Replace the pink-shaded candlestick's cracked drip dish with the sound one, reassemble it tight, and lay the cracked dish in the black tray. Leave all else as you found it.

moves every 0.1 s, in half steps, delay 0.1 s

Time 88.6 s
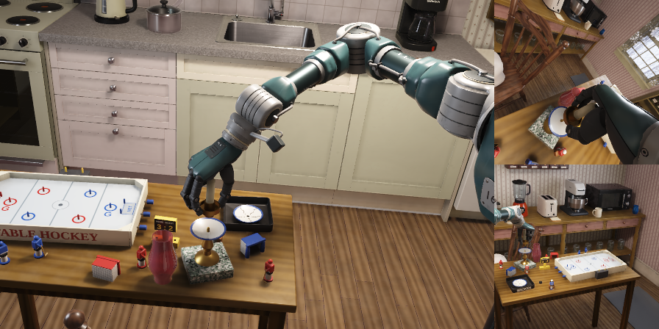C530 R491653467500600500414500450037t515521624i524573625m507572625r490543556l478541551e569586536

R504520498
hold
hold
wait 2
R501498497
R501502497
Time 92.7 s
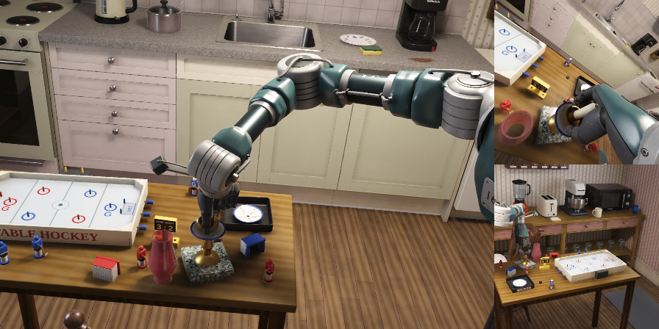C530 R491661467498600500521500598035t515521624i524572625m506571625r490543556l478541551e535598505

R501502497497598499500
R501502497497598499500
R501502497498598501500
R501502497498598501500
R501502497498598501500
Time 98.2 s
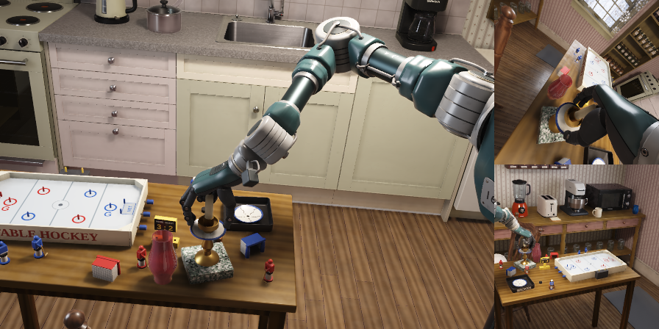C530 R491661466501600501400501497059t515510625i524584626m506584626r490540566l479540559e560584531

R498498501498418501500
R498498501499434503500
R498498501499452503500
R499498503498470501500
hold
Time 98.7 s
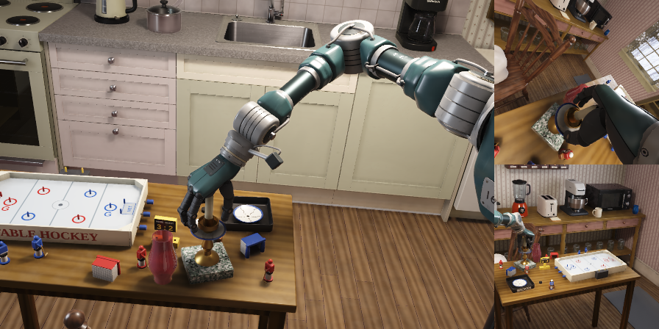C530 R491661466500600500415500447059t515510625i524584626m506584626r490540566l479540559e566585534

hold
hold
R504500498t500504500i500496500m500495500
R504502498
Rt500504500i500495500m500495500
Rt500504500i500495500m500494500
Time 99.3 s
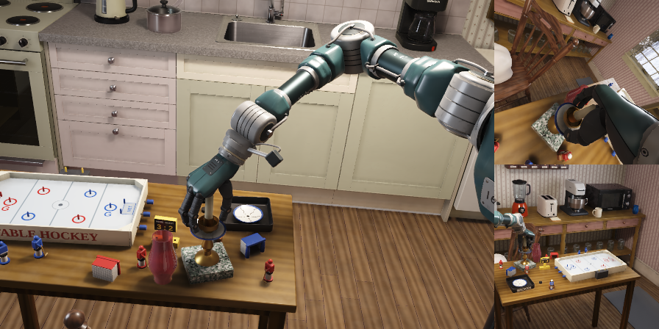C530 R491661467500600499417500445052t515513625i524580626m506580626r490540566l479540559e567585534

Rt500504500i500495500m500494500
Rt500504500i500495500m500494500
Rt500504500i500494500m500494500
Rt499504500i500494500m500499500
R502500499501506502500t499500500i500494500
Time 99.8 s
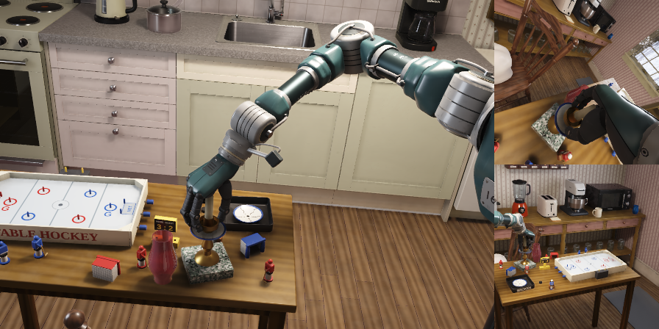C530 R491661466500600499417500445040t516518625i524573626m506573626r490540566l479540559e566585534

R504502498500516500500t500508498i500496499m500495498
R504504498500532500500t501522495i499490497m499488496r500500497l500500498
R504506498502552499500t503530492i498486496m499485495
R502506499502570499500t504532491i498485496m499484495r500500497l501500497
R502504499499586498500t505535488i498483495m500482493r500500497
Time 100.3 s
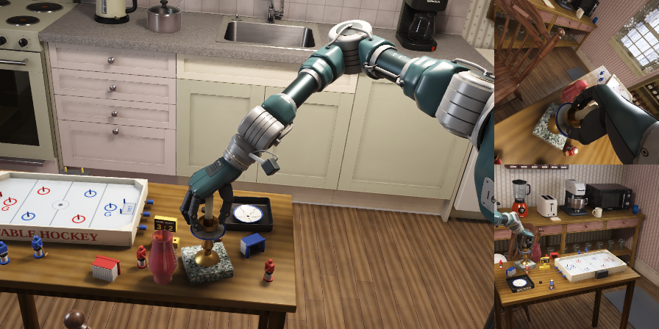C530 R491662466500600500404500471036t514520624i524571625m506572625r490540563l479540558e565585534

R501504502499594498500t505538486i498482495m500481493l501501498
R501504502500598500500r500500497l500500498
R503504501500598500500r500500497l500500498
R501504502500598500500l500500498
R501504502499600498500r500501497l500501498
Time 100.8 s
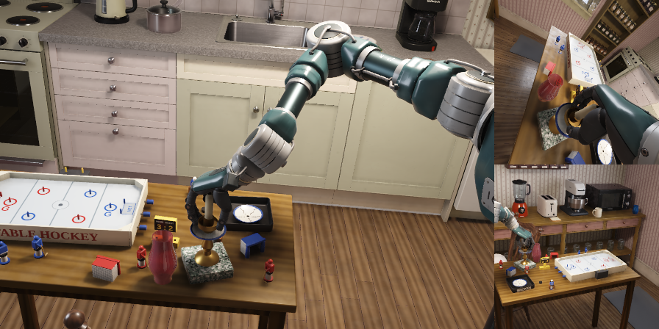C530 R490662467499600499415500553035t514521624i525570625m506571625r490540560l479540554e551584524

R503504501501600497500
R503504501501598497500l500501498
R503504501500598500500
R504504503500598500500r500501499
R505504502499598498500
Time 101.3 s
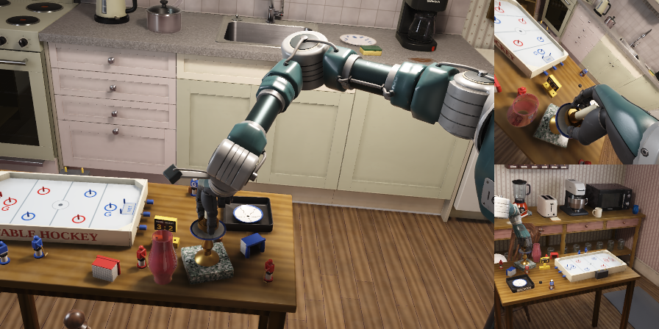C530 R490661467498600500496500600035t512520624i525569625m506571625r490541557l478541552e535587506

R504504500499600498500
R504504500499600498500r499501499l500501499
R504504500499598498500
R504504500499598498500
R504504500499598498500
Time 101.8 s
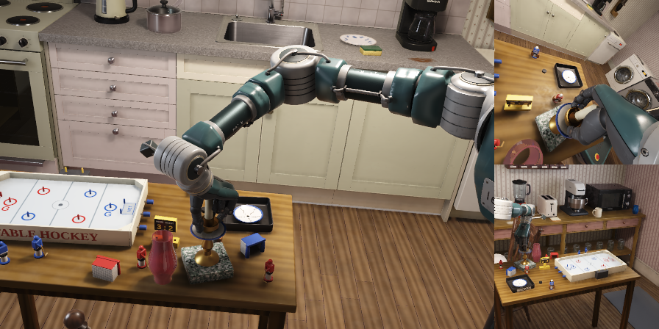C530 R491661467499600501569500573035t512520624i525570625m506571625r490543556l478542551e531591500

R506504499498598501500
R506504499498598501500
R504504500498600501500
R504502498498600501500
R504504498498598501500
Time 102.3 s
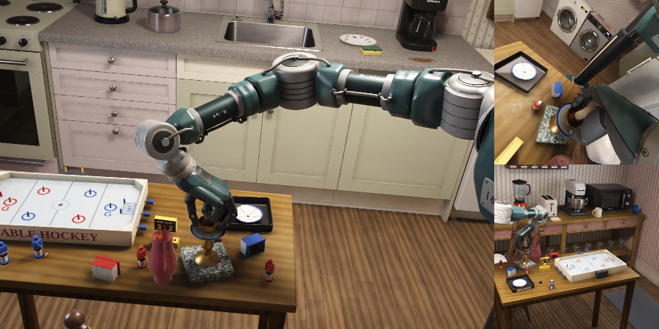C530 R491661467500600502599500484035t512520624i525569625m506571625r490543556l478542551e534596504

R504504498498598501500
R504502498498598501500
R502502499498598501500
R502502499498598501500
R502502499498600501500
